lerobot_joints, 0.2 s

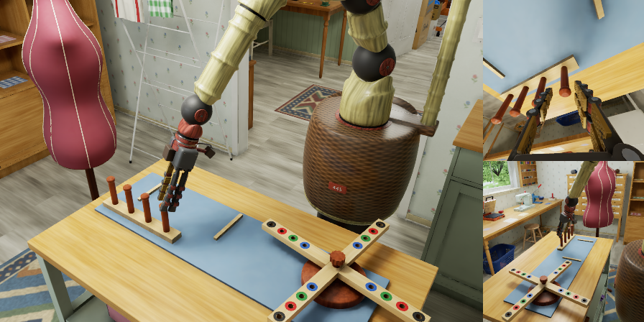R joints 33 24 40 83 4 11 -5, 603 -357 137, 33 -21 -92, 52 85 0, 45. Torso joints 387. Camera 1309 325 875, -72 -44 -54, -52 85 0
{"j1.pos": 32.8, "j2.pos": 23.7, "j3.pos": 39.6, "j4.pos": 82.5, "j5.pos": 3.8, "j6.pos": 11.5, "j7.pos": -4.8, "grip.pos": 34, "t1.pos": 387.0}

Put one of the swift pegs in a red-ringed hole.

{"j1.pos": 32.8, "j2.pos": 25.2, "j3.pos": 39.7, "j4.pos": 81.4, "j5.pos": 3.5, "j6.pos": 10.7, "j7.pos": -4.5, "grip.pos": 34, "t1.pos": 387.0}
